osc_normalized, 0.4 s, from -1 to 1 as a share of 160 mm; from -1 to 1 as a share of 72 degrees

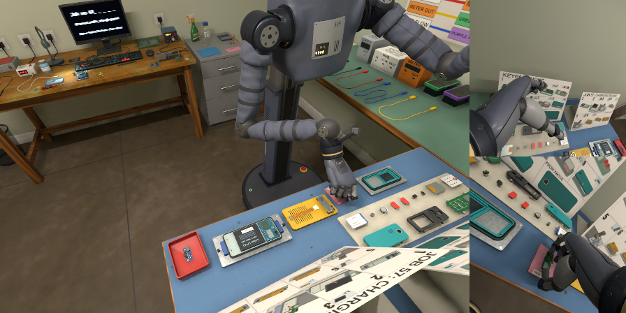R 452 -132 10, 0 0 -100, 100 -3 0, 22, tips 16 20 106, 17 72 106, 7 43 71, -10 40 63, -21 40 57. L 607 80 398, 5 -83 -55, -99 -10 5, 96, tips 15 12 123, 21 -106 124, 4 -106 125, -13 -107 122, -28 -104 102. Base. Camera 793 -621 680, -68 26 -69, 41 91 -5

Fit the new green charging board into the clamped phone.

[0.000, -0.002, 0.046, 0.000, 0.000, 0.000, 0.66, -0.002, 0.017, -0.003, 0.000, -0.013, 0.004, 0.000, 0.001, -0.028, 0.001, 0.006, -0.019, -0.005, 0.010, -0.014, 0.000, 0.000, 0.000, 0.000, 0.000, 0.000, -1.00, 0.000, 0.000, 0.000, 0.000, 0.000, 0.000, 0.000, 0.000, 0.000, 0.000, 0.000, 0.000, 0.000, 0.000, 0.000, 0.000, 0.000, 0.000]
